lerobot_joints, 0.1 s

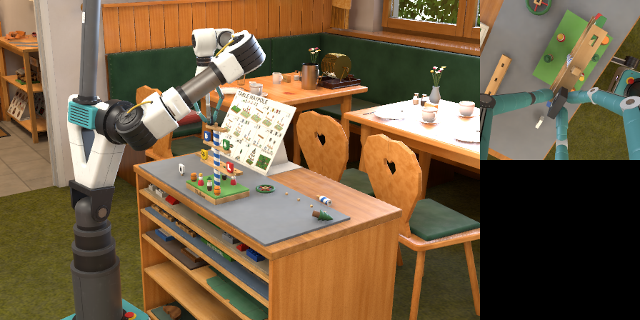R joints 137 31 -110 99 -61 86 73, 496 -49 1040, 6 -1 -100, -98 20 -6, 17, tips 0 -17 199, 11 9 198, -11 9 198. Torso joints 242. Base. Camera -986 -1655 1628, 68 66 -32, 70 -72 0
{"j1.pos": 136.7, "j2.pos": 30.7, "j3.pos": -109.9, "j4.pos": 98.8, "j5.pos": -61.1, "j6.pos": 86.4, "j7.pos": 73.0, "grip.pos": 10, "thumb_x.pos": 0.0, "thumb_y.pos": -16.7, "thumb_z.pos": 199.4, "index_x.pos": 10.7, "index_y.pos": 9.0, "index_z.pos": 198.0, "middle_x.pos": -10.6, "middle_y.pos": 9.1, "middle_z.pos": 197.9, "t1.pos": 241.7, "forward.pos": 0.0, "left.pos": 0.0, "turn_left.pos": 0.0}

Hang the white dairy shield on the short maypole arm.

{"j1.pos": 136.7, "j2.pos": 30.7, "j3.pos": -109.9, "j4.pos": 98.8, "j5.pos": -61.0, "j6.pos": 86.4, "j7.pos": 73.0, "grip.pos": 17, "thumb_x.pos": 0.0, "thumb_y.pos": -21.7, "thumb_z.pos": 199.4, "index_x.pos": 17.1, "index_y.pos": 11.3, "index_z.pos": 198.8, "middle_x.pos": -16.9, "middle_y.pos": 11.3, "middle_z.pos": 198.7, "t1.pos": 241.7, "forward.pos": 0.0, "left.pos": 0.0, "turn_left.pos": 0.0}
